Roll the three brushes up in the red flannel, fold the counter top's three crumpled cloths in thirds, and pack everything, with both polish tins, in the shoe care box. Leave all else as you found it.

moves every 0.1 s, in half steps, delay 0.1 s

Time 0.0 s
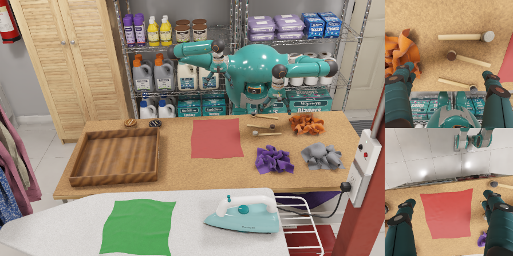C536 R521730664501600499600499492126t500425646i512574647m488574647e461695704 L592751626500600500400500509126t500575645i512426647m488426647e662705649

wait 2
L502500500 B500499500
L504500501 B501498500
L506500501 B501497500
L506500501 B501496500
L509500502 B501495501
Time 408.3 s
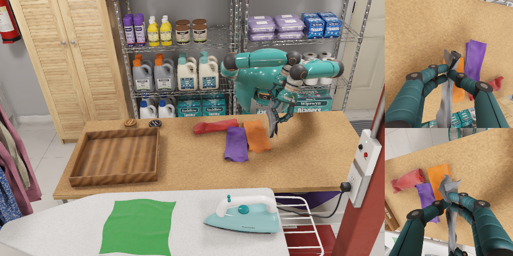C536 R589730622473596503595528489000t500494643i512507645m488507645e536687647 L584731579471595486405472510000t500507642i512492644m488490645e659696629

B501491501
B501489501
B500488500
B500486501
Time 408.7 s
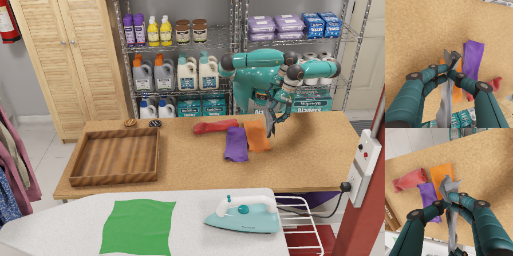C536 R584730622473596503596528489000t500494643i512507645m488507645e532687647 L579730579471595486405472510000t500507642i512492644m488490645e655695629

B501484501
B501483501
B501481501
B501480501
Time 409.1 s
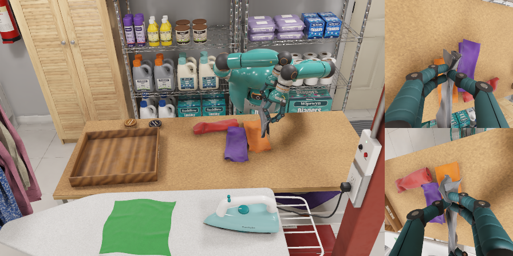C536 R577730622472596503596528490000t500494643i512507645m488507645e524687647 L572730579471595486404472510000t500507642i512492644m488490645e648695630

B501478501
B501477501
B502476502
B502474502
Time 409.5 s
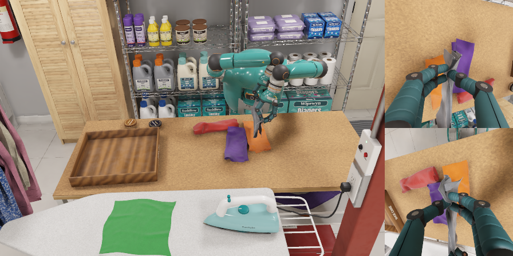C536 R568730623472596503596528490000t500494643i512507645m488507645e515687647 L564730580471595486404472510000t500507642i512492644m488490645e639695631

B501473502
B501471501
B502470501
B502469502
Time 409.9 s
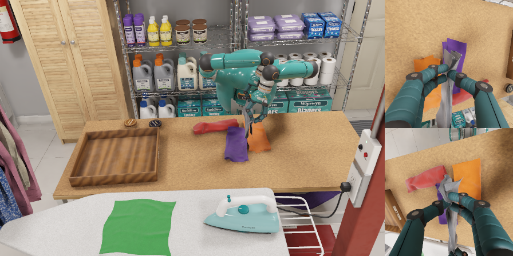C536 R556730623472596502596528490000t500494643i512507645m488507645e503687647 L552730580471595486404472509000t500507642i512492644m488490645e627695632

B502468502
B502467502
B502466502
B502465502
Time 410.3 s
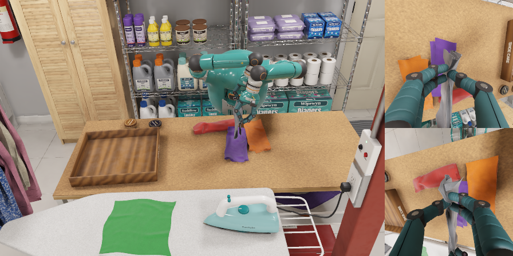C536 R542730624472596502596528491000t500494643i512507645m488507645e489687648 L538730581471595485404472508000t500507642i512492644m488490645e613695632

B502465502
B502464502
B502463502
B502462503
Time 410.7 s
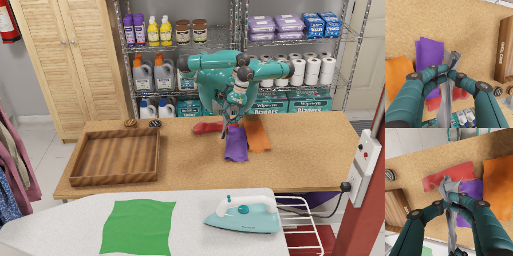C536 R527730624472596502596528492000t500494643i512507645m488507645e473687648 L523730581471595485404472508000t500507642i512492644m488490645e597695633

B502461503
B502461502
B502460502
B502460502
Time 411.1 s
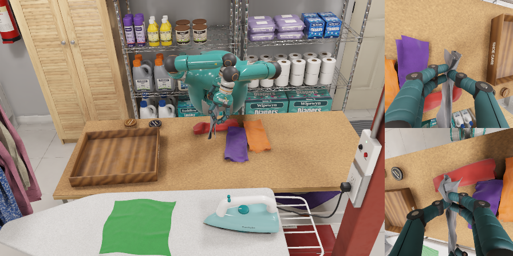C536 R509730625472596502596528493000t500494643i512507645m488507645e457687648 L505730581471595485404472507000t500507642i512492644m488490645e581695634

B502460502
B502460502
B502459503
B503459503
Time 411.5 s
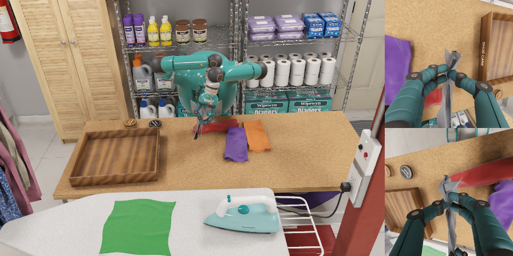C536 R494730625472596502596528493000t500494643i512507645m488507645e440687648 L491730582471595485404472506000t500507642i512492644m488490645e564695635

B503459502
B502459502
B502460503
B502460503
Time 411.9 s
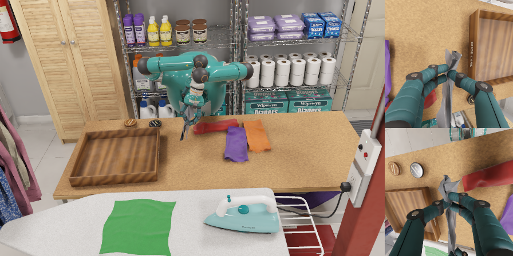C536 R477730625472596501596528494000t500494643i512507645m488507645e422687647 L474730582472595485404472506000t500507642i512492644m488490645e547695636

B502460502
B502460502
B502461502
B502461502
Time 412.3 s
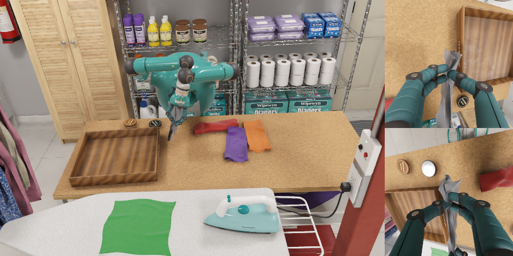C536 R458730625472596501596528495000t500494643i512507645m488507645e405687647 L455730582472595484404472505000t500507642i512492644m488490645e530695637

B502462502
B503462502
B503463502
B502464503
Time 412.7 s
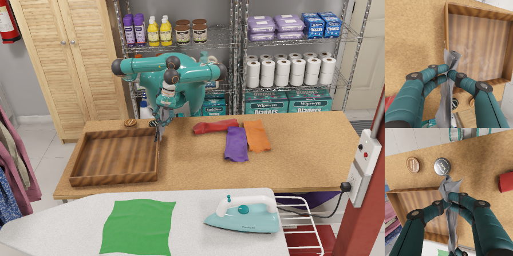C536 R442731625472596501596528495000t500494643i512507645m488507645e389687647 L440731582472595484404472504000t500507642i512492644m488490645e514695637

B501465503
B502465502
B502466501
B502467502
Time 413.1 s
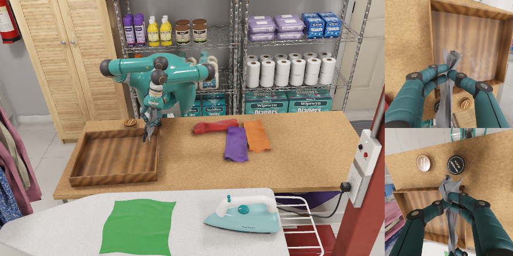C536 R427731625472596501596528496000t500494643i512507645m488507645e375687646 L425731582472595484404472504000t500507642i512492644m488490645e499695637

B502469502
B502470502
B501471502
B501472502
